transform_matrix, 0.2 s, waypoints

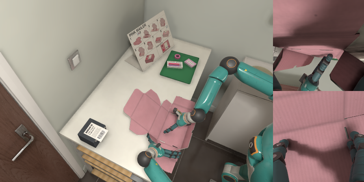R 560 -58 819, 51 -10 -86, -14 -99 3, 126, tips 0 -75 145, 12 74 147, -12 72 148. L 551 86 809, -19 -76 -62, 97 -22 -3, 126, tips 0 102 125, 12 -101 129, -12 -100 130. Base. Camera 488 572 1880, 28 -55 -78, -89 -45 0
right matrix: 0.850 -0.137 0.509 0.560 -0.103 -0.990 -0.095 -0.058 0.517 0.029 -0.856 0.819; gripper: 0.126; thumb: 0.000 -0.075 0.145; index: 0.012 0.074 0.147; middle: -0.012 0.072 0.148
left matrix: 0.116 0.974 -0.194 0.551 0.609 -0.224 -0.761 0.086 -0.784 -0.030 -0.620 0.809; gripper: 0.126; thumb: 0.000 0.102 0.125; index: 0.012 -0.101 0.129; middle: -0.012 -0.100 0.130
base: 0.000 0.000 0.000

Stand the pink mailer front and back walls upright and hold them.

right matrix: 0.851 -0.163 0.499 0.558 -0.123 -0.986 -0.112 -0.058 0.511 0.034 -0.859 0.805; gripper: 0.115; thumb: 0.000 -0.068 0.148; index: 0.012 0.074 0.146; middle: -0.012 0.057 0.152
left matrix: 0.111 0.976 -0.187 0.548 0.610 -0.216 -0.762 0.083 -0.784 -0.029 -0.620 0.806; thumb: 0.000 0.108 0.119; index: 0.012 -0.103 0.127; middle: -0.012 -0.103 0.128
